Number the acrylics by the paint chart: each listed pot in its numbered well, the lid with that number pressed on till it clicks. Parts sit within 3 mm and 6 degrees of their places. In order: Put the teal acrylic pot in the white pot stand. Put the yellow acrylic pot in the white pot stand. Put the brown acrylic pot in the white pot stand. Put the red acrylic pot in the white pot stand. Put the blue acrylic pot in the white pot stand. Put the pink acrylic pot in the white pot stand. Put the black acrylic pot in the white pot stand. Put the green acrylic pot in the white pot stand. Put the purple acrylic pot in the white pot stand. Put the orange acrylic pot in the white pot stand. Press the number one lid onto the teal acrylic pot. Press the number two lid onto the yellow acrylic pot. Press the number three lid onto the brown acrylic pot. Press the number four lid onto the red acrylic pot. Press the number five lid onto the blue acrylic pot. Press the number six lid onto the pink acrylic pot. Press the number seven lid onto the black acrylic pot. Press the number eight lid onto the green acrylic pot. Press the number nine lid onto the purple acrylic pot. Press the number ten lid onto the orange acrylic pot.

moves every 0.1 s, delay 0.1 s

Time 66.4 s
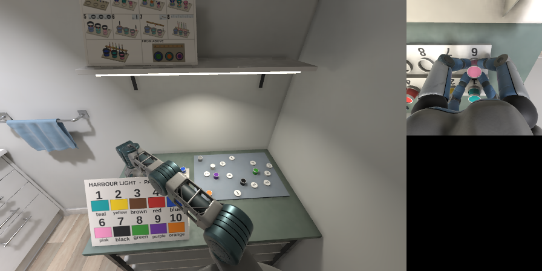C536 R408682379500600502424499565027t500477657i523500657m500523658r477500657e465610334

R500499500t500497500i503500500m500503500r497500500
Rt500495500i505500500m500505500r495500500
Rt500490500i510500500m500510500r490500500
Rt500492500i508500500m500508500r492500500
Rt500495500i505500500m500505500r495500500
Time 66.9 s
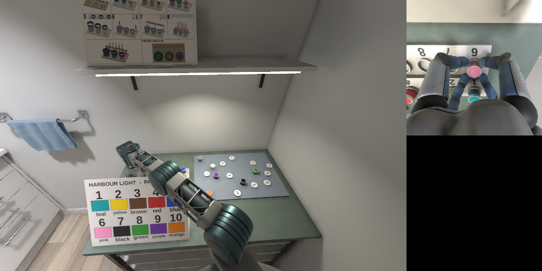C536 R408681379500600502424499565044t500468657i531500657m500532658r468500658e465610334

R500499500
R500493500m500501500
R502486500
R511480500e513484502
R523477501e524475505
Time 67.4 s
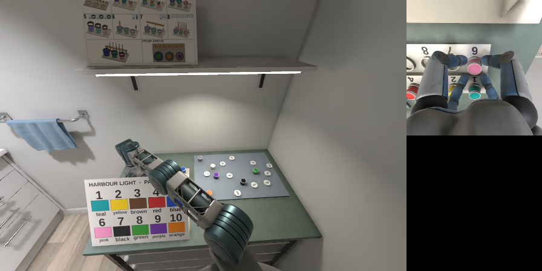C536 R410676379500600502424499565047t500467657i533500657m500533658r467500657e467606334

R539483503e540469506
R550491502
R556497502
R556499502
R556500502
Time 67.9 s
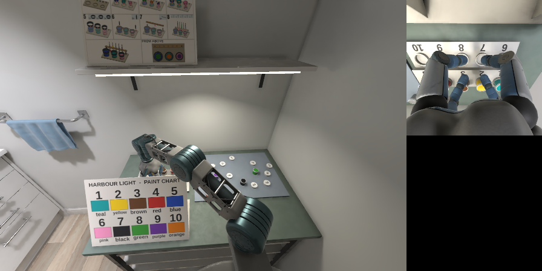C536 R434672380499600502424498565047t500467657i533500657m500533658r467500657e490590336

R556500502
R556500502
R556501502
R556501503e540488497
R556500503
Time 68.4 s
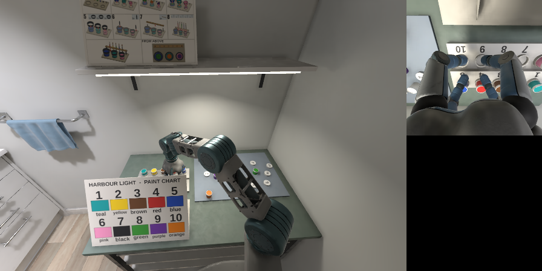C536 R464672381499600502424498565047t500467657i533500657m500533658r467500657e513580334

R556500502
R555500502
R555500502498500499500
R556500503
R555501503
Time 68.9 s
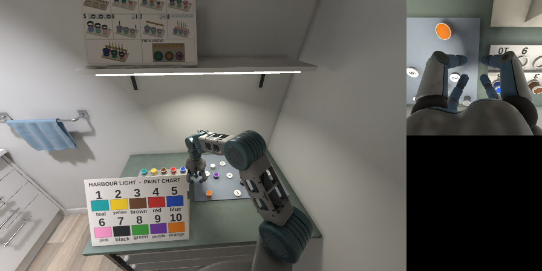C536 R494672383500600501424499565047t500467657i533500657m500533658r467500657e533573331

R555501502
R556500502
R556500503
R556501503e532499493
R555501503
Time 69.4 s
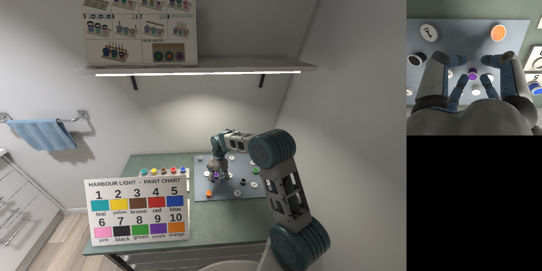C536 R524673384500600501424500565047t500467657i533500657m500533658r467500657e550570327

R556500502
R555501502
R553502503
R549504502
R535508501
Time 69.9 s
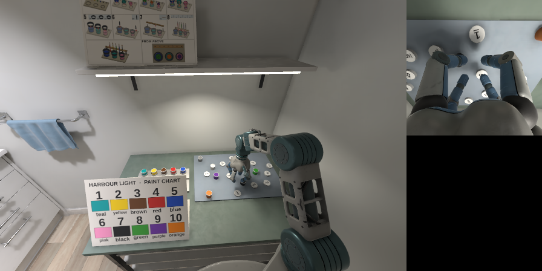C536 R552674385500600500424500565047t500467657i533500657m500533658r467500657e564570325

R521510501
R510507501
hold
hold
hold
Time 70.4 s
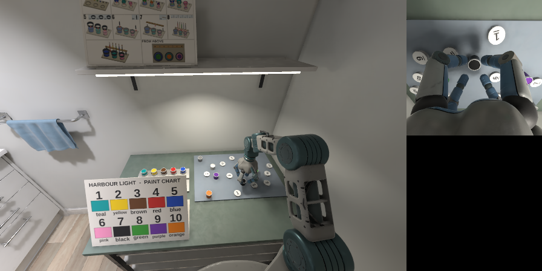C536 R558677386500600500424500565047t500467657i533500657m500533658r467500657e566571326

R500507499t500502500i497500499m500497499r503500499
R500514499t500505498i492500497m500492497r508500497
R500516499t500501499i498500499m500497499r502500499
R500514500t500503499i494500499m500494499r506500499
R500509500t500502502i499500502m500499502r501500502
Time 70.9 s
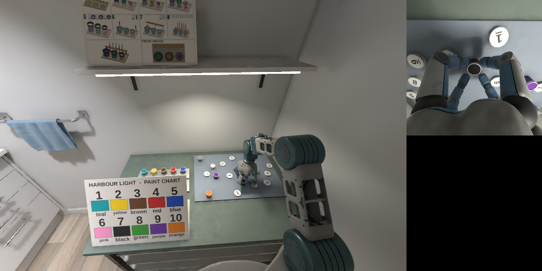C536 R558683385500600500424500565040t500470656i528500656m500528656r472500656e566574329

R500504500t500502501m500498501
Rt500503501i498500501m500498501r502500501
Rt500505500i496500500m500496500r504500500
R500500500i495500500m500496500r505500500
Rt500505500i496500500m500495500r505500500
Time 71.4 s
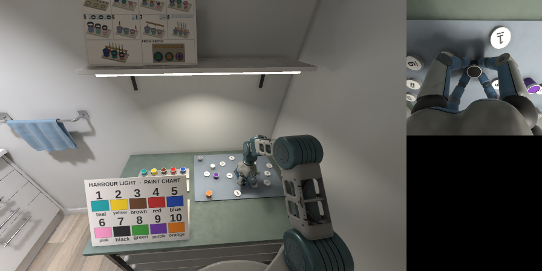C536 R558684385500600500424500565030t500475658i524500658m500524657r476500658e566574329

R500499500t500501500i499500500m500499500r501500500
R500494500t500503498i495500497m500495497r505500497
R498487500t500506497i490500495m500490495r510500495
R491479499t500508496i488500494m500487494r513500494
R481475499m500489495r512500495
R466481499
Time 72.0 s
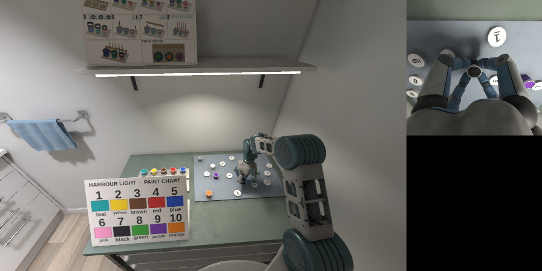C536 R555677385500600501424500565027t500477657i523500657m500523657r477500657e564570326

R453490499499500500500
R446497498e475503504
R445500498
R446501498
R445501498
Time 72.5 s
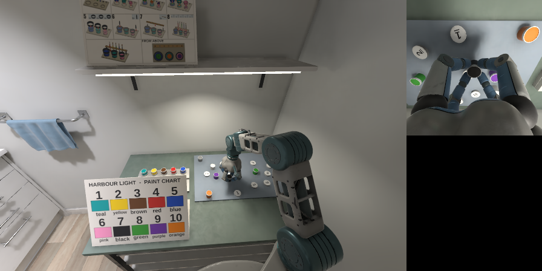C536 R530673384500600500425500566027t500477657i523500657m500523657r477500657e551571328

R445501498
R446501498
R446501498
R446501498
R446501498
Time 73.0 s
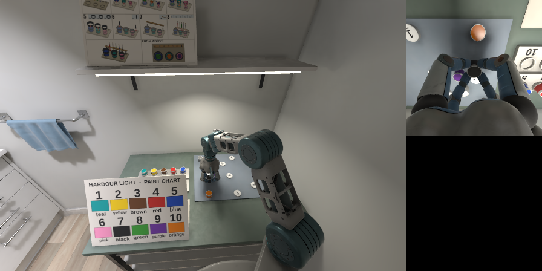C536 R501674383501600500424501566027t500477657i523500657m500523657r477500657e534574332

R446501498e468514507
R445501498
R446501497
R446501498
R445502498
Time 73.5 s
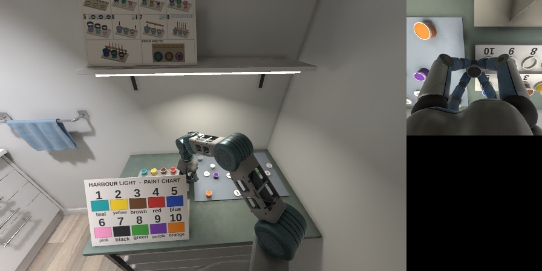C536 R472675382501600499424501566027t500477657i523500657m500523657r477500657e515581335

R446501498
R446501498
R446501498
R446501498
R448502498
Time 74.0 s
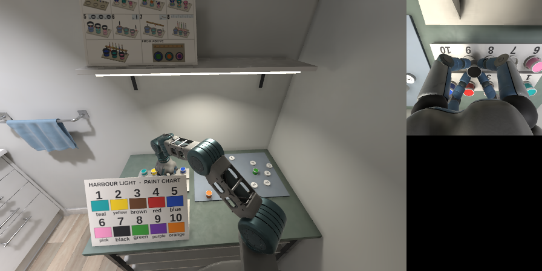C536 R443675381501600499424501566027t500477657i523500657m500523657r477500657e493590337

R452503498
R463504499
R476504499
R489503500
hold
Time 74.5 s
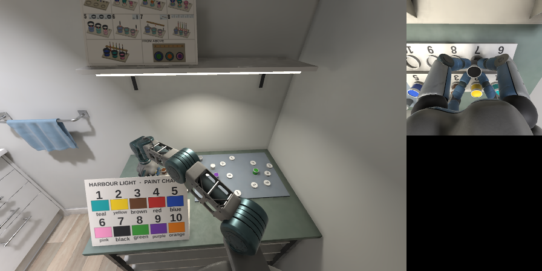C536 R423677380501600499424501566027t500477657i523500657m500523657r477500657e479599337

R500500500
hold
R500500500
R500504500
R500508500e501507501
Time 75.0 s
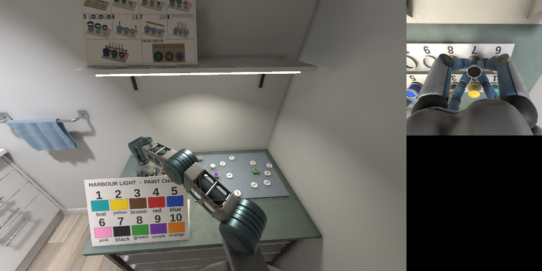C536 R423677380500600500424500565027t500477657i523500657m500523657r477500657e479599337

R500511500
R501510500t500505498i492500497m500492497r509500496
R500506500t500502500i497500499m500497499r503500499
R500501500t500499500i501500500m500501500r499500500
R500499500t500497500i503500500m500503500r497500500
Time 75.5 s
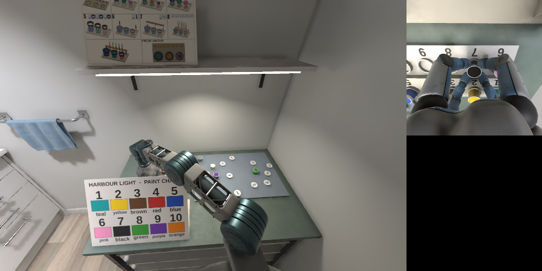C536 R423682380500600500424500566028t500476657i524500657m500523657r477500657e479601338

Rt500495500i505500500m500505500r495500500
Rt500491500i509500500m500509500r491500500
Rt500493500i507500500m500507500r493500500
Rt500496500
R500499500
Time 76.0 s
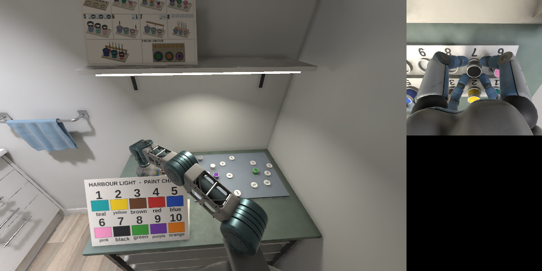C536 R423681380500600500424500565045t500467657i532500657m500532657r468500657e479601337

R500493500
R502487500
R513482502
R527483504
R542487507
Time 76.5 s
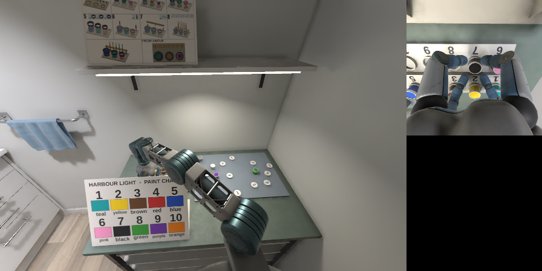C536 R426676380500600500424500565047t500467657i533500657m500533657r467500657e484595337

R550494508
R554498509
R554499509
R554499508e540487501
R555500508
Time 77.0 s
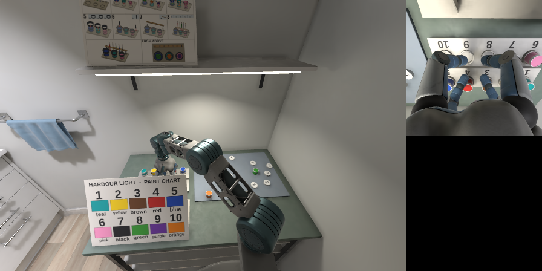C536 R453673385500600500424500565047t500467657i533500657m500533657r467500657e506585338

R555500509
R554500509
R554500508
R555500508
R554499509
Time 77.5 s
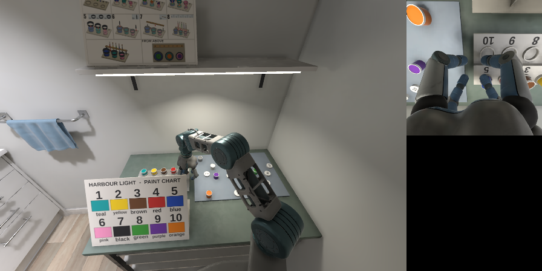C536 R482673389500600500424500565047t500467657i533500657m500533657r467500657e525579337

R554499509
R555500509
R555500508e533498497
R554500508
R554500509
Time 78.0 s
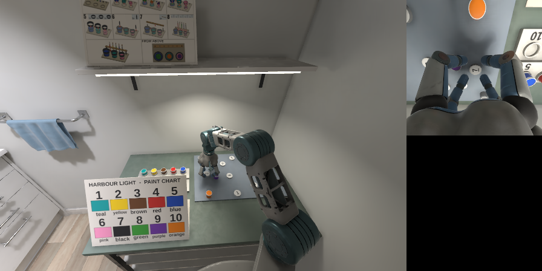C536 R511673394500600500424500565047t500467657i533500657m500533657r467500657e542577336

R554500509
R554500509
R555500508
R554500509
R554500509
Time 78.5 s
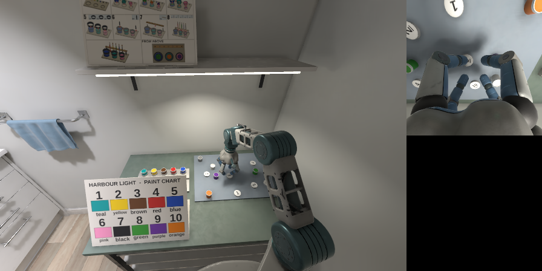C536 R540674399500600500424500565047t500467657i533500657m500533657r467500657e557576336

R554500509
R554500508e527509501
R554500508
R552501508
R547504508
